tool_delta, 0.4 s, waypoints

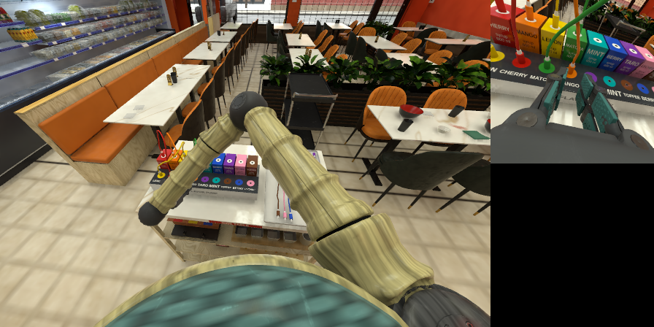R -287 663 497, 18 46 87, 98 0 -20, 27. Base. Head -11 46. Camera 1686, 0 72 70, 100 0 0

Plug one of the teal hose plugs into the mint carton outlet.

R515655524477500511500 B500500500
